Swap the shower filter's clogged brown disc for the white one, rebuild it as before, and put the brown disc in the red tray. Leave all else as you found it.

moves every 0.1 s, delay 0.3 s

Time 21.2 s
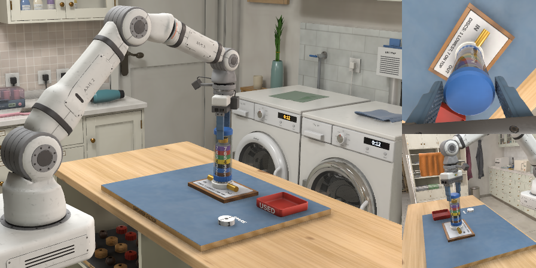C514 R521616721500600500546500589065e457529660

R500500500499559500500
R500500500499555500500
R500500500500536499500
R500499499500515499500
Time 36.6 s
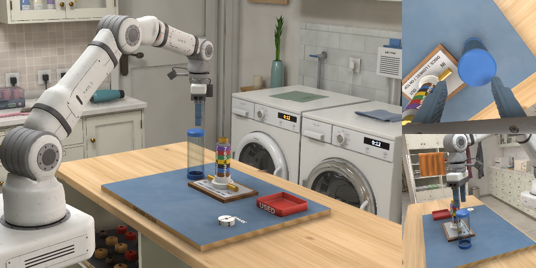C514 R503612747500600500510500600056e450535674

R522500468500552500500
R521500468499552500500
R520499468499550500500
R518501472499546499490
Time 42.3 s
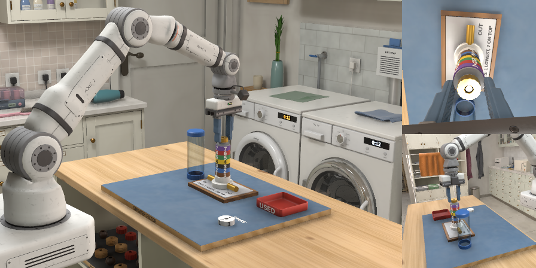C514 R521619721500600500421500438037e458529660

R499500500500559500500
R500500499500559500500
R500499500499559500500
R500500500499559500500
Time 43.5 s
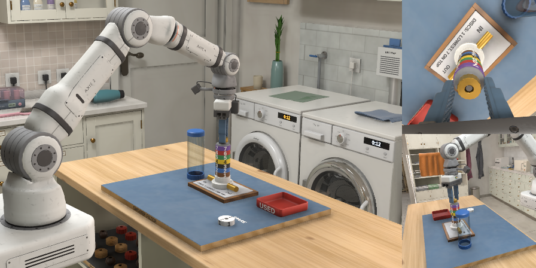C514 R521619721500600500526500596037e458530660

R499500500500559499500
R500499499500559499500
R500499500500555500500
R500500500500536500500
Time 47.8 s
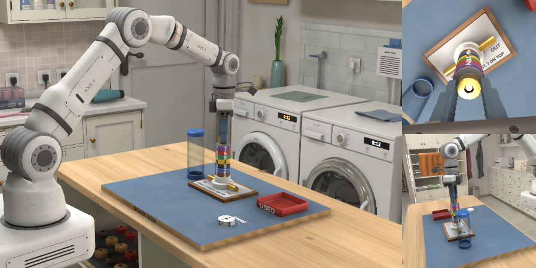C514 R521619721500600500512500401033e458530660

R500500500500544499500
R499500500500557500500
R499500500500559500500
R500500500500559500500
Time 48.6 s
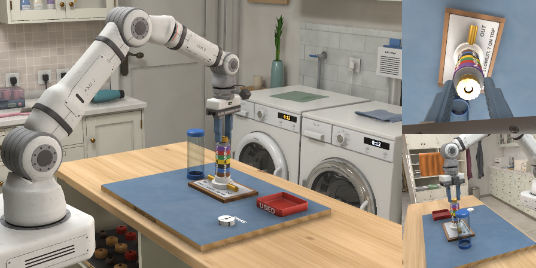C514 R521619721500600500428500431037e458529660

R500499500500559500500
R500500500500559500500
R500500500500559500500
R499500500500559500500
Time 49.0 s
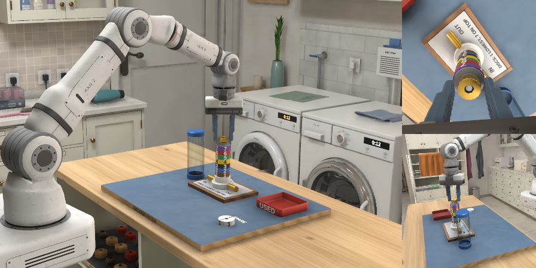C514 R521619721500600500401500517037e458529660

R500500499500559500500
R500500500499559500500
R500500500499560500500
R499500500500560500500
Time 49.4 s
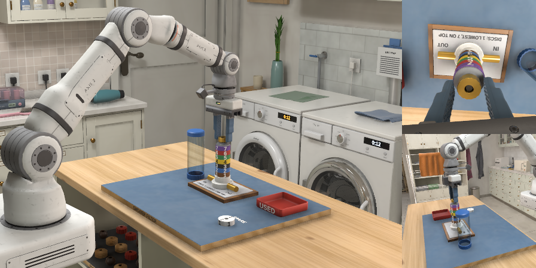C514 R521619721500600500438500578037e458529660

R500500500500559500500
R500499500500559500500
R500500500500559500500
R500500500500559500500
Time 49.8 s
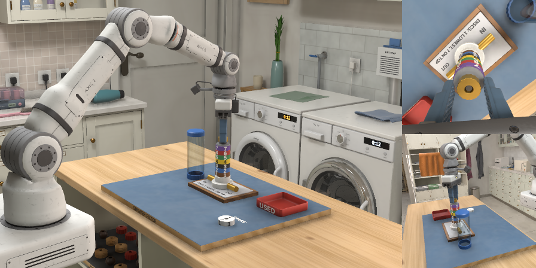C514 R521619721500600500517500599037e458530660

R500499499500559500500
R500499500499559500500
R500500500499556500500
R499500500500536499500
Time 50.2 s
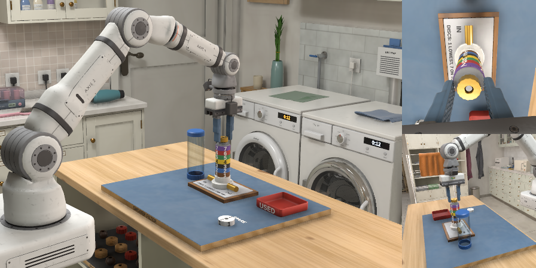C514 R521619721500600500584500554037e458530660

R500500500500515499500
hold
R500500500500500500482
hold
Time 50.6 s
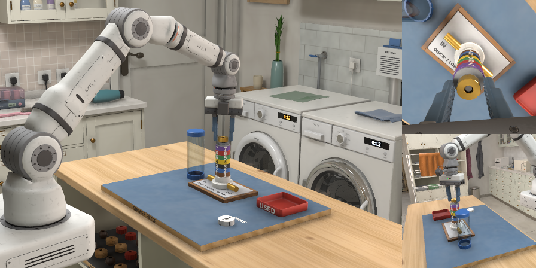C514 R521619721500600500599500486037e458530660

hold
hold
hold
hold
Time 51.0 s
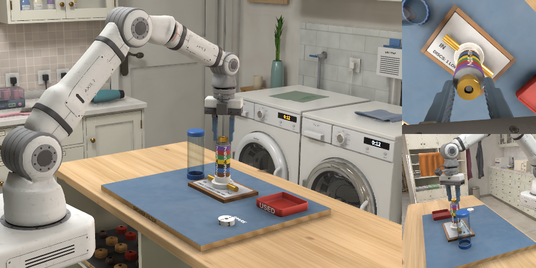C514 R521619721500600500599500483031e458529660

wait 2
R500500500500477500500
R500500500500454500500
R500499500500441501500
R500499500500441501500
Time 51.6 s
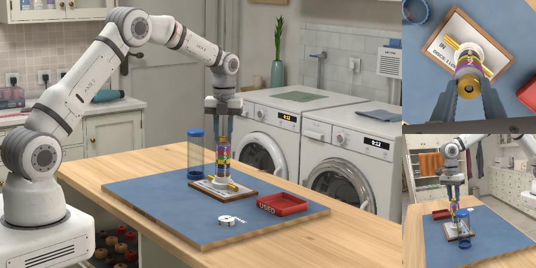C514 R521619721500600500599500483028e458529660

R500499500500441500500
R500499500500441500500
R500499500500440500500
R500499500500440501500
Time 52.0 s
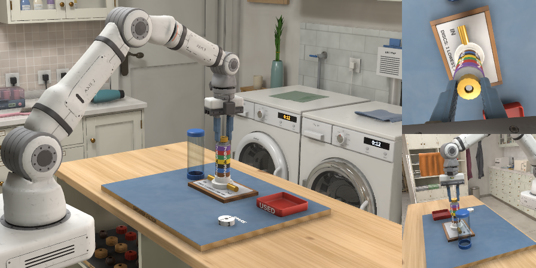C514 R521619721500600500579500561028e458529660

R500499500500441501500
R500499500501441500500
R500499500501441500500
R500499499501441500500
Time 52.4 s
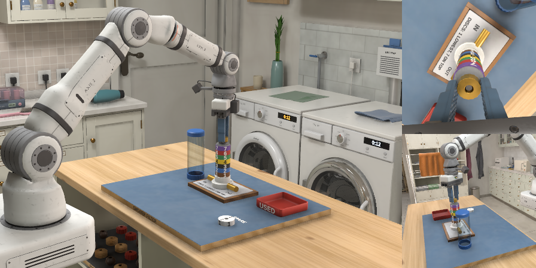C514 R521619721500600500508500600028e458530660

R500499499500441500500
R500499499500440500500
R500499499500440500500
R500499499500441501500
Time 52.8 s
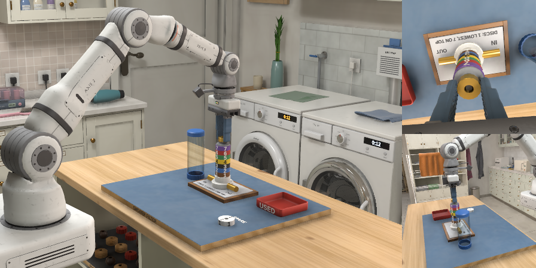C514 R521619721500600500440500580028e458529660

R500499499500441501500
R500499499500441500500
R500499499500440500500
R500499499500440500500
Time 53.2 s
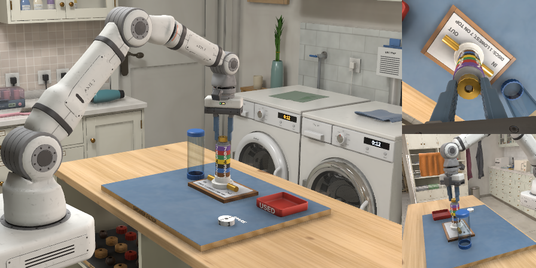C514 R521619721500600500400500509028e458529660

R500499499500441500500
R500499499500441500500
R500499499500441501500
R500499499500444501510
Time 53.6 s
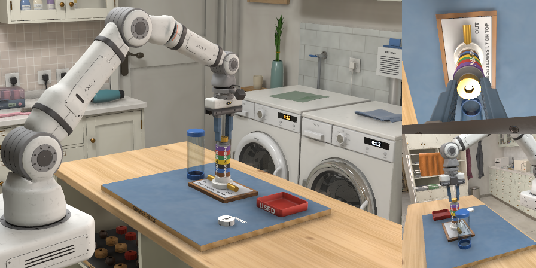C514 R521619721500600500427500432028e458529660

R500499499500464500509
R500499500500485500500
R500500500
R500501500500504500500
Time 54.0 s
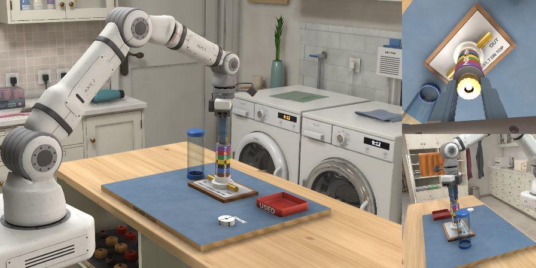C514 R521619721500600500499500400028e458530660

R500500500500523500500
R499499500500545500500
R500500500500557500500
R500500500500559500500
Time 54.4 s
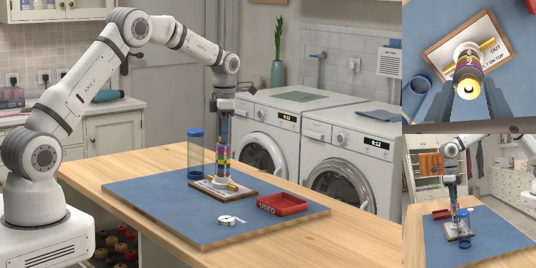C514 R522619720500600500511500401037e458530660

R500500500500559500500
R500499500499559500500
R500500500499559500500
R500500500499559500500
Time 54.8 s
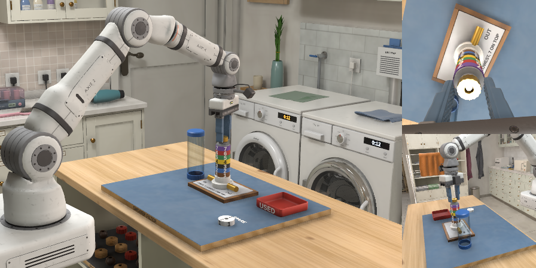C514 R521619721500600500444500417037e458529660

R499500500500559499500
R499499500500559499500
R499499499500560500500
R500500499500560501500
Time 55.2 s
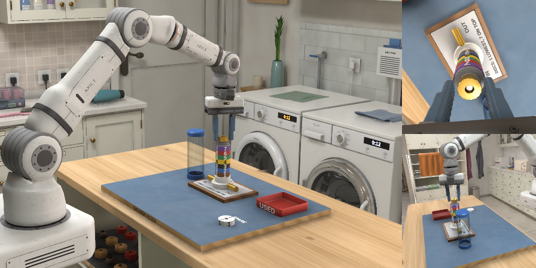C514 R522619721500600500401500486037e458530660

R501500500500559500500
R500500500499559500500
R499500500499559500500
R500500500500559500500
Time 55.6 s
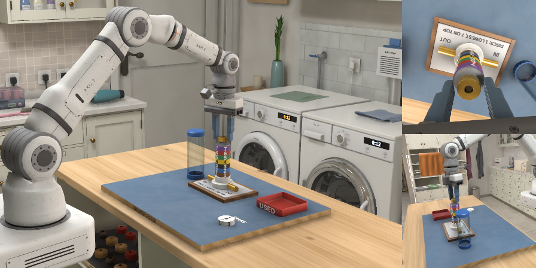C514 R521619720500600500423500564037e458529660

R500500500500559500500
R500499500500560500500
R500499500500560500500
R500500500500559500500
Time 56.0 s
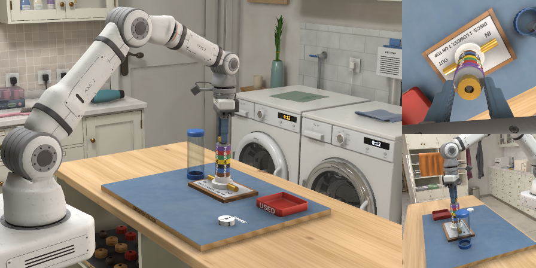C514 R521619721500600500495500600037e458529660

R500500499499559500500
R500500499499559500500
R500500500500559499500
R499500500500555499500
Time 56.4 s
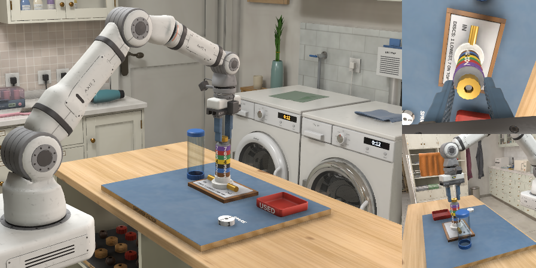C514 R521619721500600500571500570037e458529660

R499499500500536500500
R500499500500515500500
hold
R500500500500500500482
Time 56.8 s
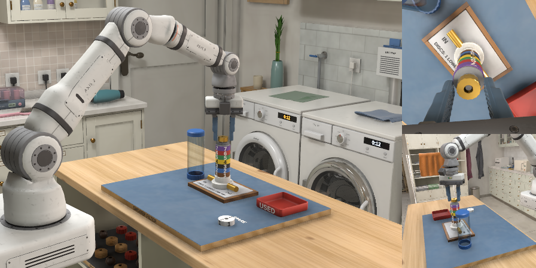C514 R521619720500600500600500497037e458529660

hold
hold
hold
hold
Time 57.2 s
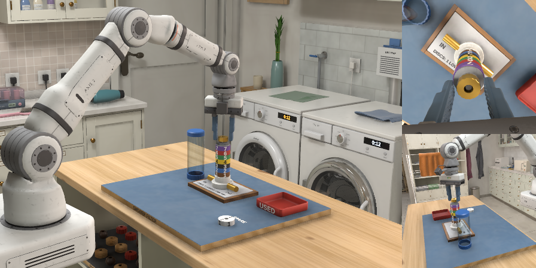C514 R521619720500600500599500483037e458529660

hold
R500500500500477500500
R500500500500454500500
R500500500500441500500
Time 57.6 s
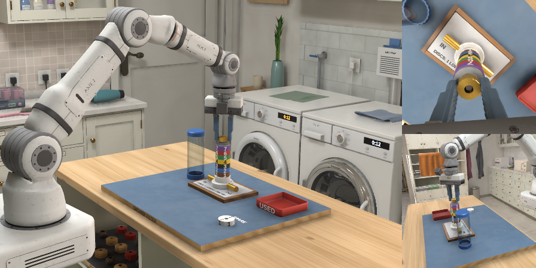C514 R521619721500600500599500483028e458529660

R500500500500441500500
R500499500500441500500
R500499500501441500500
R500499500501440501500
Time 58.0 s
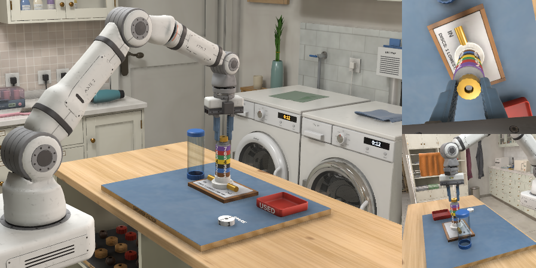C514 R521619721500600500590500543028e458529660

R500499500500440500500
R500499500500441500500
R500499500500441500500
R500499500500441500500
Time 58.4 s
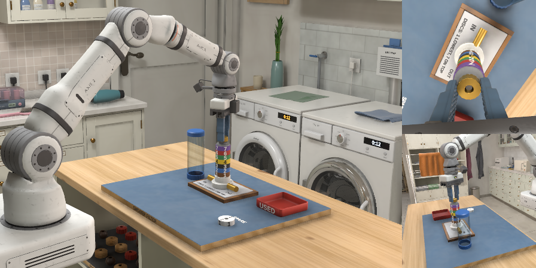C514 R521619721500600500518500598028e458529660

R500499500500441500500
R500499500501441500500
R500499499501440500500
R500499499500440501500
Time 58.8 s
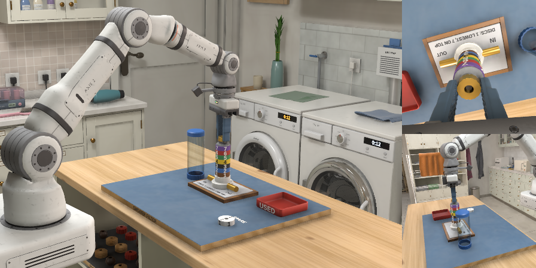C514 R521619721500600500448500586028e458529660

R500499499500441501500
R500499499500441500500
R500499500501441500500
R500499499500440500500
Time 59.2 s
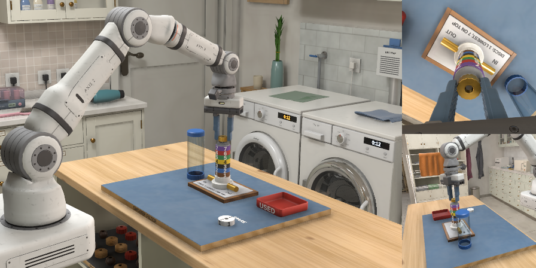C514 R521619721500600500400500509028e458529660

R500499499500440500500
R500499499500441501500
R500498499500441501500
R500497500500441500500
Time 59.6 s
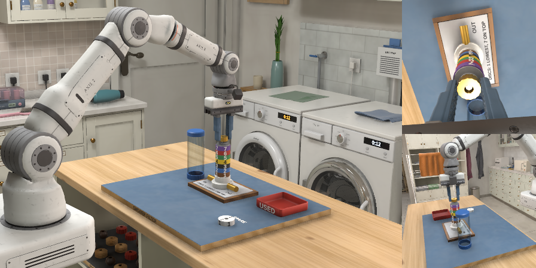C514 R521619721500600500420500440028e458529660

R500497500501444500500
R500498500501464500500
R500499500500485500500
hold
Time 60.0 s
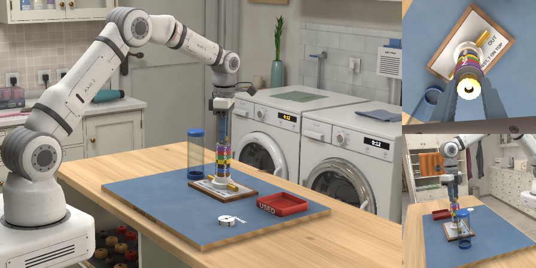C514 R521618721500600500490500401028e458529660

hold
R499490499500501500500
R499482497500503500500
R497481492500510500500
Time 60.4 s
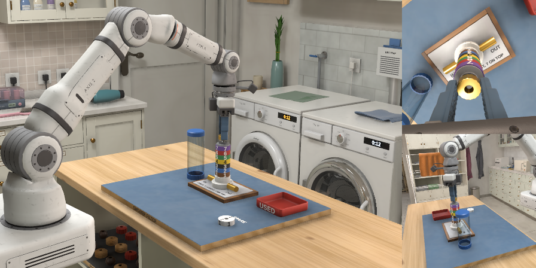C514 R521618721500600500512500401028e458529660

R495488485500519500500
R493494476500531500500
R491498468500541500500
R489499462500548500500
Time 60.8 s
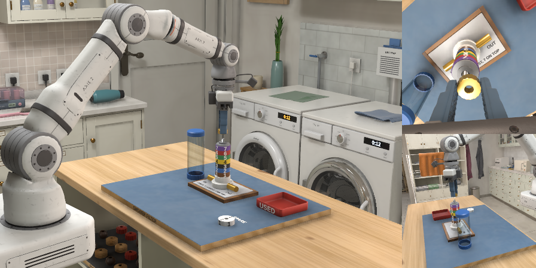C514 R520612718500600500499500400028e456526657

R488499460499551500500
R488499460499552500500
R488500460499552500500
R489502461499552500500
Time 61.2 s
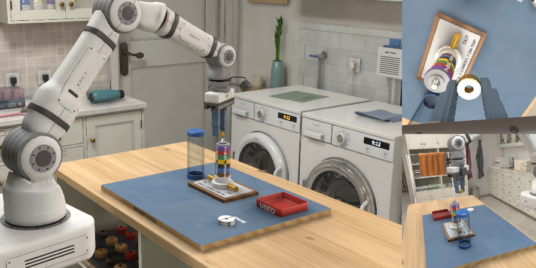C514 R517611705500600501447501415028e452520650

R490505465500552500500
R492514474500552500500
R495523483499553500500
R498532492499553501500
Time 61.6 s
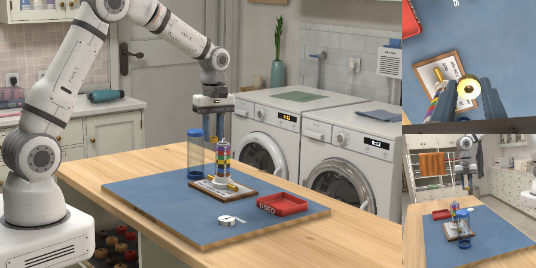C514 R512612688500600500402500482028e445511639

R499538497500552500500
R499541499500552500500
R499541500500552500500
R500540501500553500500
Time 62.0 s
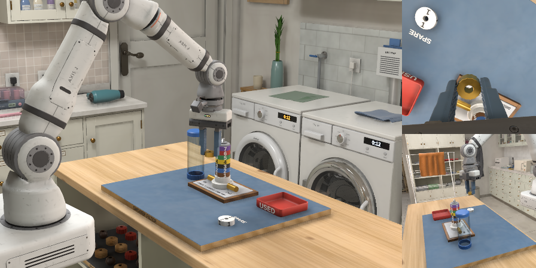C514 R511624683500600500415500553028e448513640

R500540500499551500500
R500535500499545499500
R500531500500537499500
R500529500500524499500
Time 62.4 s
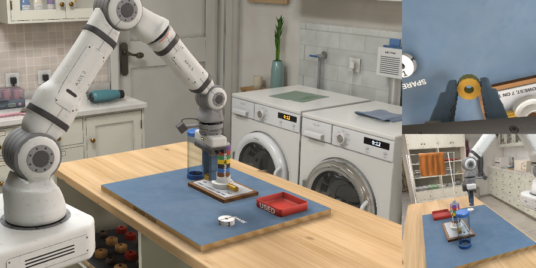C514 R511641683499600500472500596028e456519645

R500529499500511500500
R500524500500503500500
R499517500
R499508500
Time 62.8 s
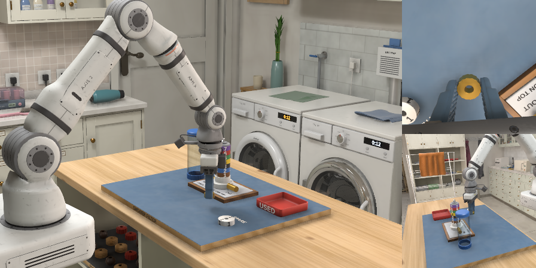C514 R511652683500600499508501600028e460523648

hold
R500500500
hold
R500500499500500500517
